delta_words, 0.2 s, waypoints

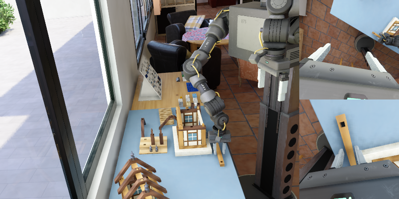R 284 950 1298, 1 100 0, -100 1 5, 34. L 378 439 927, 0 100 0, -21 0 98, 110. Base. Camera 978, -4 42 91, 100 10 0

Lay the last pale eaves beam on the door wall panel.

R down 13 tipaway 0 L right 0 B500500500
